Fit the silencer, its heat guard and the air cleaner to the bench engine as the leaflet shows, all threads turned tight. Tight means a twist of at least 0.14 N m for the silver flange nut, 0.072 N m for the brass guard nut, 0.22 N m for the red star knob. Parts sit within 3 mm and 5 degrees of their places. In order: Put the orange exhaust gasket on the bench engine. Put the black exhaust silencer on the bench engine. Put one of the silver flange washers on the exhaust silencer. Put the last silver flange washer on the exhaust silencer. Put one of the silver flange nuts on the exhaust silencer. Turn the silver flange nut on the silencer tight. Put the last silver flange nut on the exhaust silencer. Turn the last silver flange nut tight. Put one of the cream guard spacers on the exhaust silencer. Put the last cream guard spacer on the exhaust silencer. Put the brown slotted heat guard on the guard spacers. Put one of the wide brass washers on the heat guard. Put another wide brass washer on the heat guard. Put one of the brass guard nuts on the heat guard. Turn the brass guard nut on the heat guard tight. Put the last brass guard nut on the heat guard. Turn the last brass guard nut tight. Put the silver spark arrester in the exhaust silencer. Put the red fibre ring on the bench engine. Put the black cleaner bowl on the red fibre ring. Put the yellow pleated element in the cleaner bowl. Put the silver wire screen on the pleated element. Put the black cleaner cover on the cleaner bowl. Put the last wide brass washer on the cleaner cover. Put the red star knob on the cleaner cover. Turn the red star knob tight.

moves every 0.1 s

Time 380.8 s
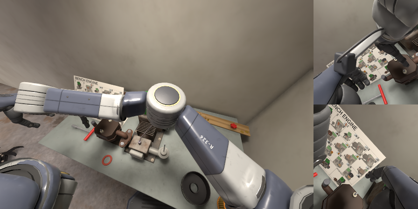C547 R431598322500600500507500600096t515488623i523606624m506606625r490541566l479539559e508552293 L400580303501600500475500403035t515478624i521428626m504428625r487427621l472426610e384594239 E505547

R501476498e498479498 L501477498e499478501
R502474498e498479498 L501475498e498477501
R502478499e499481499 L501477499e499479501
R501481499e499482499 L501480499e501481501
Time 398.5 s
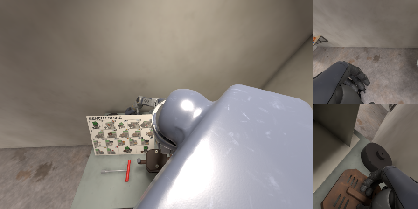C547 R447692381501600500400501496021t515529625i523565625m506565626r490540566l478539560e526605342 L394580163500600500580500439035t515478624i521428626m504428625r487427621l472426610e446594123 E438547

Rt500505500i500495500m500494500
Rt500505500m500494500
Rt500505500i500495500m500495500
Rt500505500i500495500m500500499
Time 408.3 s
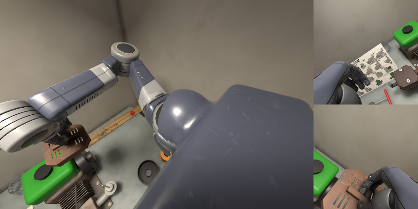C547 R418594289499600500426500567009t516535624i524560625m507559625r490543556l478542551e474544340 L393580163500600500580500439035t515478624i521428626m504428625r487427621l472426610e445593122 E438547

Rt499513495m499493497
hold
hold
hold
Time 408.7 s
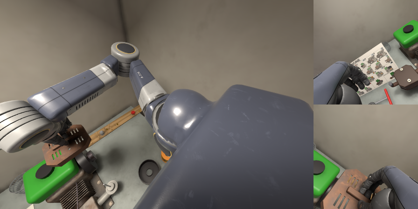C547 R419594289500600500426500567009t515535624i524559625m507559625r490543556l478542551e475544341 L394580163500600501579500439035t515478624i521428626m504428625r487427621l472426610e446593123 E438547

hold
hold
hold
R501500500 L501501500
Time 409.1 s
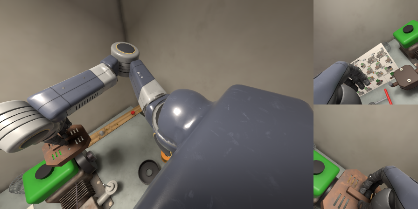C547 R419594289500600500426500567009t515535624i524559625m507559625r490543556l478542551e475544341 L394580163500600501580500439035t515478624i521428626m504428625r487427621l472426610e446593123 E438547

R502505501e500506500 L502505500e499506500
R503512501e500514500 L503512501e499513500
R502518500e500519500 L502518501e500519500
R501523500e499522500 L501524501e501524501
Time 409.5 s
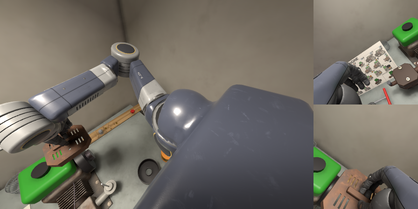C547 R419594289500600500426499567009t515535624i524559625m507559625r490543556l478542551e475543341 L394581163500600500580500439035t515478624i521428626m504428625r487427621l472426610e446593123 E438547

R501525500e499524500 L501525500e501526502
R502521500e500522500 L502521500e500522501
R502518500e500519500 L502518500e499519500
R502517501e501519500 L503518501e499519500
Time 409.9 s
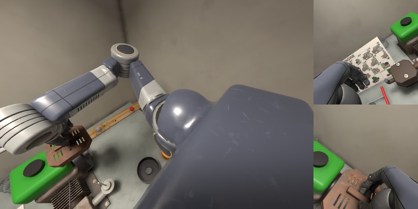C547 R419596289500600500426500567009t515535624i524559625m507559625r490543556l478542551e475544341 L394582163500600501580500439035t515478624i521428626m504428625r487427621l472426610e447594123 E438547

R502518501e500520500 L502519501e499520500
R501517500e500519500 L501518500e499518499
R501519500e500520500 L501519500e499519500
R501518500e500520500 L502519500e499520500
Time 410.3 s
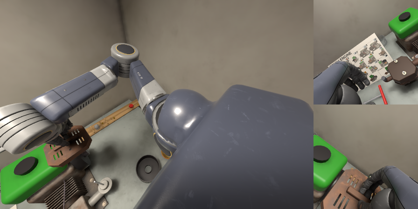C547 R419595289500600500426500567009t515535624i524559625m507559625r490543556l478542551e475544341 L394582163500600501580500439035t515478624i521428626m504428625r487427621l472426610e447595123 E438547

R502515500e501519500 L502516501e498517499
R502510500e501514500 L502510501e497511498
hold
hold
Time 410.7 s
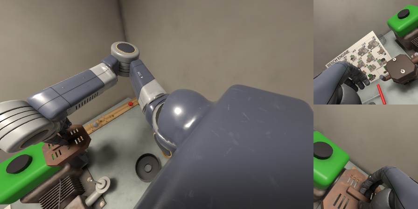C547 R419593289499600500426500567009t515535624i524559625m507559625r490543556l478542551e475544341 L394580163500600501579500439035t515478624i521428626m504428625r487427621l472426610e446593123 E438547

hold
hold
hold
E502500
E517500
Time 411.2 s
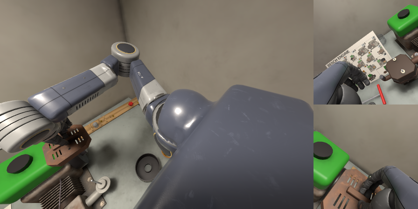C547 R419594290500600500426500568009t515535624i524559625m507559625r490543556l478542551e476544341 L393580164500600500579500439035t515478624i521428626m504428625r487427621l472426610e446593123 E438547

E545500
E578500
E608500
E631500
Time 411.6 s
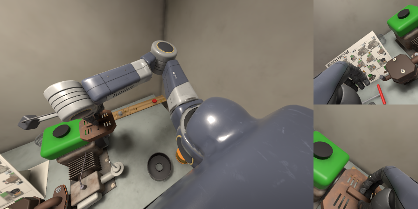C547 R445594315500600500454500589009t515535624i524559625m507559625r490543556l478542551e516544343 L378580205501600500553500415035t515478624i521428626m504428625r487427621l472426610e413593149 E458547

E643500
E643500
E631500
E608500
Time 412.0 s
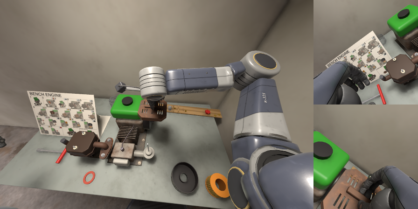C547 R505594332500600500513500599009t515535624i524559625m507559625r490543556l478542551e579544315 L387580281501600500495500400035t515478624i521428626m504428625r487427621l472426610e384593215 E493547

E576500
hold
hold
Rt501513496
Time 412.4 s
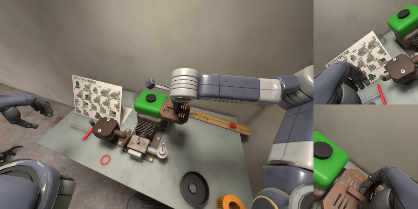C547 R525594330500600500532500595009t515535624i524559625m507559625r490543556l478542551e595544298 L399580302501600500476500403035t515478624i521428626m504428625r487427621l472426610e383593238 E504547

hold
hold
hold
hold
R496496498
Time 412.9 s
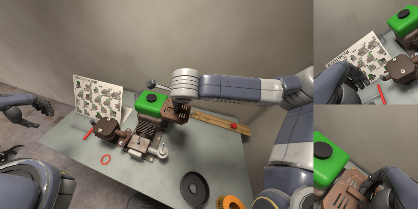C547 R525594330500600500533500594010t515535624i524559625m507559625r490543556l478542551e595544298 L400580303501600500475500403035t515478624i521428626m504428625r487427621l472426610e383593239 E505547

R489494497
R480495496
R473497494
R465499493
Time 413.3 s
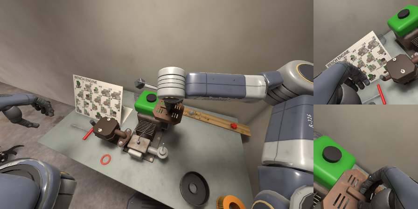C547 R517592328500600500533500594010t515535624i524559625m507559625r490543556l478542551e586543302 L400580303501600500475500403035t515478624i521428626m504428625r487427621l472426610e383593239 E505547

R459500492e456497515
R454501491e451497513
R452502491e449500510
R452504491500499500500e449504507
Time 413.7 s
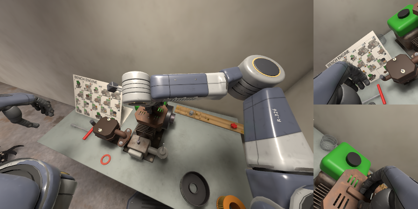C547 R494593325501600500533499594010t515535624i524559625m507559625r490543556l478542551e565542308 L400580303501600500475500403035t515478624i521428626m504428625r487427621l472426610e383593239 E505547

R452505491e448504503
R452507490500500500500e449497497
R452508491e450494492
R453510491e452502491
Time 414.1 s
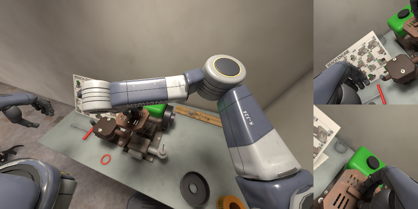C547 R475597322501600500533499595010t515535624i524559625m507559625r490543556l478542551e543541307 L400580303501600500475500403035t515478624i521428626m504428625r487427621l472426610e383593239 E505547

R454513491500499500500e453510490
R458517492e456513488
R464519493
R476520495
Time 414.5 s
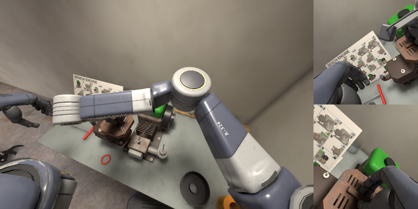C547 R454606318502600500532500595010t515535624i524559625m507559625r490543556l478542551e524547302 L400580303501600500475500403035t515478624i521428626m504428625r487427621l472426610e384593239 E505547

R487519496
R496511498
hold
hold
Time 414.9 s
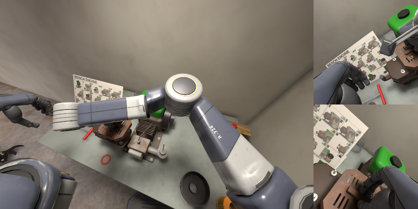C547 R452610318502600500532499595010t515535624i524559625m507559625r490543556l478542551e520551301 L400580303501600500475500403035t515478624i521428626m504428625r487427621l472426610e383593239 E505547

hold
hold
hold
R494499502
R487500505
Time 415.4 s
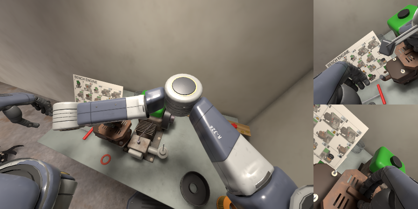C547 R451610318501600500532500595010t515535624i524559625m507559625r490543556l478542551e519551300 L400580303501600500475500403035t515478624i521428626m504428625r487427621l472426610e383593239 E505547

R482501506
R479501507501499500500
R478502507e479504485
R479502507500499501500e478503484
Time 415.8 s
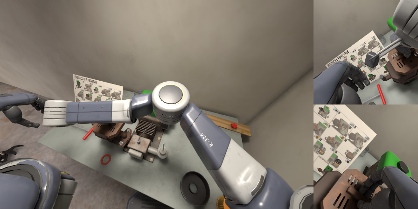C547 R443611321502600500531499595010t515535624i524559625m507559625r490543556l478542551e511553295 L400580303501600500475500403035t515478624i521428626m504428625r487427621l472426610e384593239 E505547

R481501507
R483502506
R487505504
R492507502
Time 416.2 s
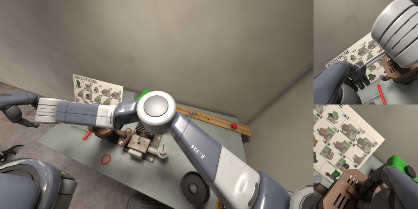C547 R433613325501600500530500595010t515535624i524559625m507559625r490543556l478542551e503556289 L400580303501600500475500403035t515478624i521428626m504428625r487427621l472426610e384593239 E505547

R497506501
R500506500
R501503499
hold
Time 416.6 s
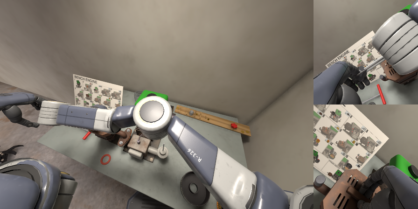C547 R432616326501600500530500595010t515535624i524559625m507559625r490543556l478542551e502558287 L400580303501600500475500403035t515478624i521428626m504428625r487427621l472426610e384593239 E505547

hold
hold
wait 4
R502499498
R502500498
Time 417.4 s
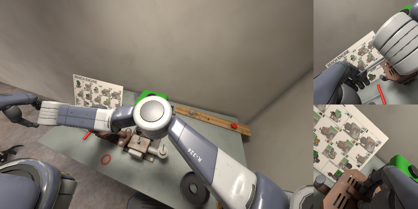C547 R432616325501600500530500595010t515535624i524559625m507559625r490543556l478542551e502558287 L400580303501600500475500403035t515478624i521428626m504428625r487427621l472426610e384593239 E505547

R502502498500500501500
R502503499
R502503499
R502503499
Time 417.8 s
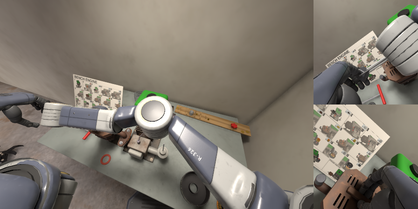C547 R432618325500600500530500595010t515535624i524559625m507559625r490543556l478542551e502559288 L400580303501600500475500403035t515478624i521428626m504428625r487427621l472426610e383593239 E505547

R501503499
R501504499
R501504498
hold
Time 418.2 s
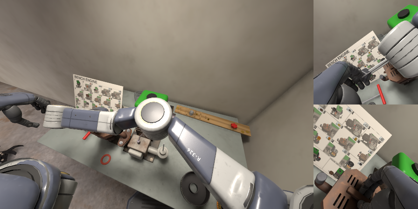C547 R433620325500600500530500595010t515535624i524559625m507559625r490543556l478542551e502560288 L400580303501600500475500403035t515478624i521428626m504428625r487427621l472426610e384593239 E505547

hold
Rt500513496m499494498
R502499499t500506498i499497499m500497499
Rt500499500i500501500m501500500
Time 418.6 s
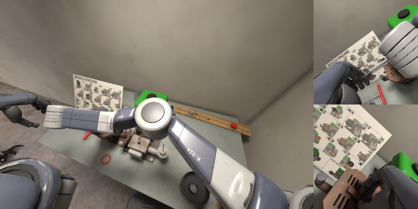C547 R433620326500600500530500595010t515534624i523559625m506559625r490543556l478542551e502560288 L400580303501600500475500403035t515478624i521428626m504428625r487427621l472426610e384593239 E505547

Rt500498500i500502500m500502500
Rt500497500i500503500m500503500
Rt500497500i500504500m500504500
Ri500502500
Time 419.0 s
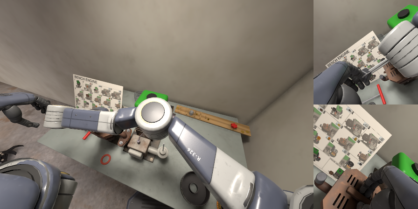C547 R433620326500600500530500595017t515531624i524563625m507563625r490543556l478542551e502560288 L400580303501600500475500403035t515478624i521428626m504428625r487427621l472426610e383593239 E505547

Rt500498500i500502500m500503500r500500503l500499501
Rr500500504l501498505
Rt500499500r500499504l501499504
Rt500499500i500501501r500498506l501498504
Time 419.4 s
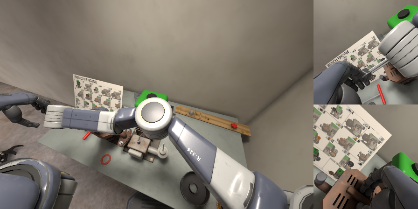C547 R433620326500600500530500595020t515529624i523564625m507565625r490542560l478540555e502560288 L400580303501600500475500403035t515478624i521428626m504428625r487427621l472426610e383593239 E505547

Rr500499504l500499504
Rl500499504
Rr500500502
R501492499
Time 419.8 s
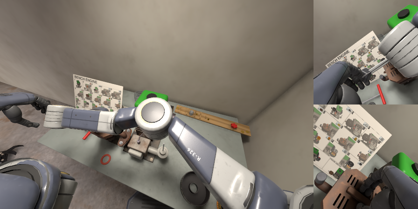C547 R433620326500600500530500595021t515529624i524565626m507565625r490541564l478539559e502560288 L400580303501600500475500403035t515478624i521428626m504428625r487427621l472426610e383593239 E505547

R502481499l501500501
R509471498r500499501
R519466497e517476514
R529468496
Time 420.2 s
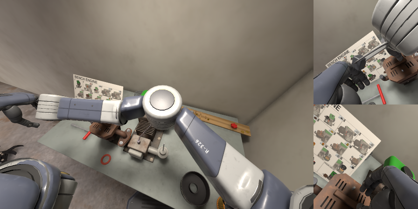C547 R438608325500600500530500595021t515529624i524565626m507565625r490540566l479539560e507554292 L400580303501600500475500403035t515478624i521428626m504428625r487427621l472426610e384593239 E505547

R537475496
R542482495500501500500
R545487495e539485519
R545493495
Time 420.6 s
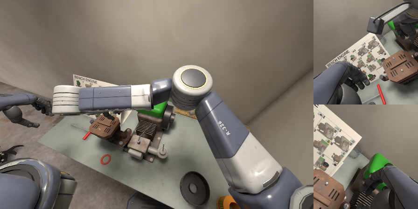C547 R456600323500600501531499595021t515529624i524565626m507565625r490540566l479539560e524545302 L400580303501600500475500403035t515478624i521428626m504428625r487427621l472426610e383593239 E505547

R545498495
R538504495
R529509496e523500507
R518509497m500501500
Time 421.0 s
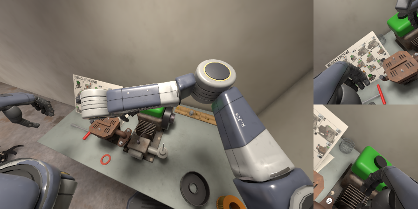C547 R471603322500600501531500595021t515529624i524565626m507565625r490540566l479539560e539544307 L400580303501600500475500403035t515478624i521428626m504428625r487427621l472426610e383593239 E505547

R507504498
hold
hold
hold
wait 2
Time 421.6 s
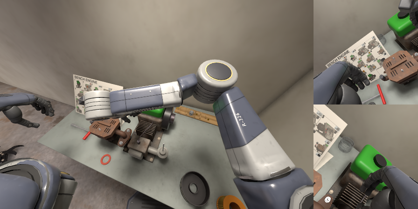C547 R472604322500600500531500595022t515529624i524565626m507566625r490540566l479539560e540545307 L400580303501600500475500403035t515478624i521428626m504428625r487427621l472426610e383593239 E505547

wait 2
R501500499i500501500
Rt500494501i500507501m499495497
Rt500482502i498521502m498483484
Rt500468501i497533500m499479467
Rt500466498i493532497m500485460
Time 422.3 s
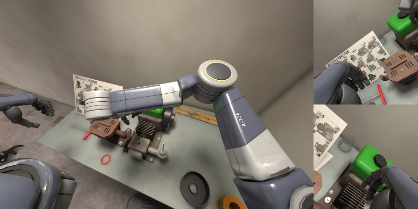C547 R472604322500600500531500595033t515518626i523579628m505554616r490540566l479539560e540545308 L400580303501600500475500403035t515478624i521428626m504428625r487427621l472426610e383593239 E505547

Rt500475497m501496469
Ri495508497m501498484
Rm501498493
Rm500499495
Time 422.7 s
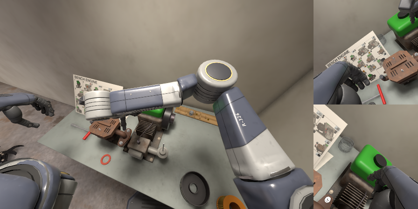C547 R472604322500600500531500595070t515488623i516603625m506543578r490540566l479539560e540545308 L400580303501600500475500403035t515478624i521428626m504428625r487427621l472426610e383593239 E505547

R502497501t500504501i499496500
R509490507t500513501i499489500
R518484515501501501500t500516500i500490500
R528485524t500513497
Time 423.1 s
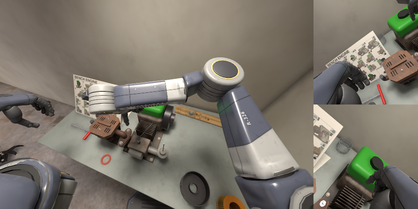C547 R475600326500600501532499595053t515499624i515591626m506543574r490540566l479539560e545543308 L400580303501600500475500403035t515478624i521428626m504428625r487427621l472426610e384593239 E505547

R536490531500500501500t500510491i500492489e538494502
R539496534500500501500t501512484i501489483e541495500
R539500534501500502500t501510486i501490483e539500499
R539503534t501512491i501491491e537504498
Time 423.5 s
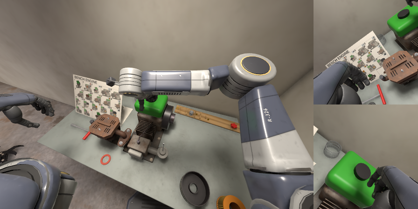C547 R491598341498600501532500595032t516514610i516578610m506543574r490540566l479539560e562541308 L400580303501600500475500403035t515478624i521428626m504428625r487427621l472426610e383593239 E505547

R539506534501501501500t501511496i501490497e534506497
R538509534501501502500t499501499i500499499e531508496
R538511534t500503498i501496498m500500498r500500498l500501498e530509495
R538513533501500502500t500500499i500497500m501500500r500500501l500501500e526511495
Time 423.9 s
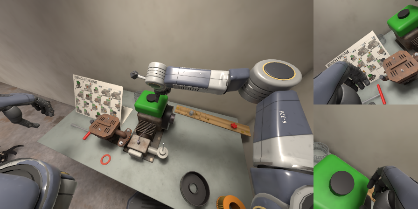C547 R508602356496600502533500595022t516521607i517573607m506543574r490540565l479539559e577545306 L400580303501600500475500403035t515478624i521428626m504428625r487427621l472426610e383593239 E505547

R537516532t501502500m500500501r500500501e524514495
R536519531501501502500t501503500i500498501l500500501e519515496
R535522531501501502500t500502500i500499500m499500500r500500499e517516496
R534525530501500502500t500505499i501496498m500500497r500500497l500500498e514518497
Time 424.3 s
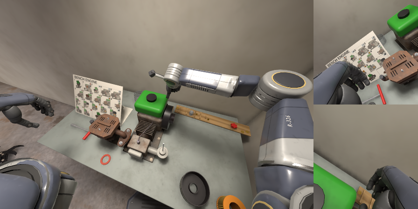C547 R523611371493600502533500594017t517524606i517569607m506543574r490540566l478540560e586551304 L400580303501600500475500403035t515478624i521428626m504428625r487427621l472426610e383593239 E505547

R532528528501500502500t499499500i500499500m501500500r501500500l501500500e512519497
R530531526t500502499i500497499m501500499r500500499l501500499
R529535524501501501500t500499501i499502501m500500502r500500502l500500501
R525539522502501502500
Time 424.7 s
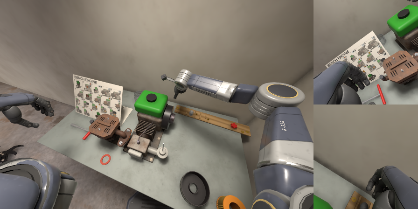C547 R537625383491600503534500594014t517526605i517566607m507543573r490540565l479539559e590560303 L400580303501600500475500403035t515478624i521428626m504428625r487427621l472426610e383593239 E505547

R522542519r500500501e499527500
R519545515501500502500e495525502
R515546512e492527502
R511547509501501501500e488529502
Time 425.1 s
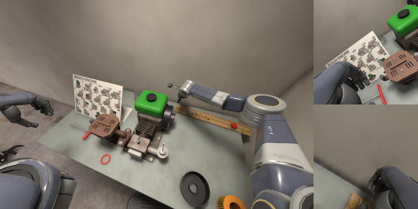C547 R545642391488599504534501594015t517525606i517568607m506543574r490540566l478540559e589572303 L399579303501600500475500403035t515478624i521428626m504428625r487427621l472426610e383593239 E505547

R507545505501501501500e487526501
R504538502501500501500
R501527500
R501514499
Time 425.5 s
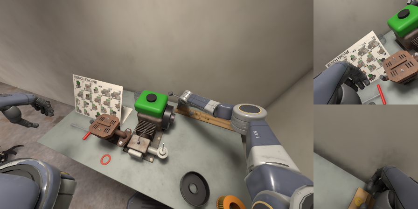C547 R547662393487599504534500594016t517525606i517568607m506543574r490540566l478540559e584582303 L399580303501600500475500403035t515478624i521428626m504428625r487427621l472426610e383593239 E505547

hold
hold
hold
hold
R501505499
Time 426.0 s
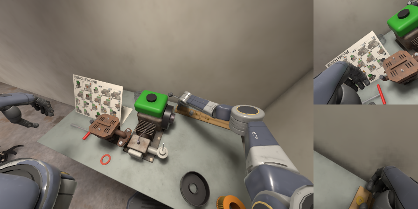C547 R547663393487599505534500594016t517525606i517568607m506543574r490540566l478540559e584583303 L400580303501600500475500403035t515478624i521428626m504428625r487427621l472426610e383593239 E505547

R502511498
R502512498501500501500
R502510499
R501509499
